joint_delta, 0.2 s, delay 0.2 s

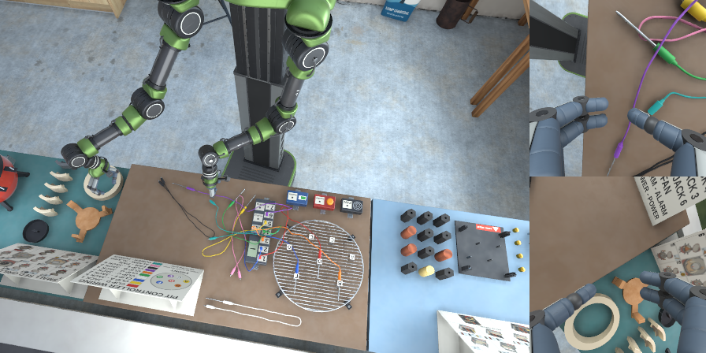R joints 31 34 57 5 -112 -24, 612 -471 1016, 40 16 -90, 90 -21 37, 55, tips 0 -36 134, 12 36 135, -12 36 135. L joints -45 5 83 -29 -73 -118, 411 -52 911, -14 1 -99, 97 22 -14, 23, tips 0 21 129, 12 -20 131, -12 -19 131. Torso joints 823. Base. Camera 915 372 2389, -39 -14 -91, -33 94 0

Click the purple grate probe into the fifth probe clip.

R500499502500499500501t500500500i500500500m500500500 L437647273468624520500t500501501i500499500m500499500 B500500500
